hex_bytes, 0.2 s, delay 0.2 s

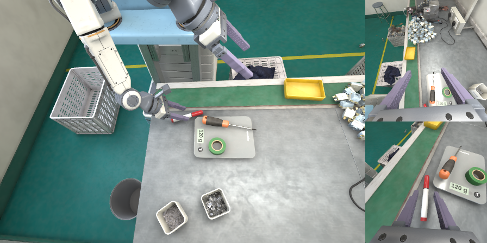R -75 628 353, 62 77 15, 24 0 -97, 40. L 108 335 326, 66 75 -6, -8 -1 -100, 80. Camera 669, -11 89 45, 99 13 0

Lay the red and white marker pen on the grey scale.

7E47FB830800800800800800800800800800800011
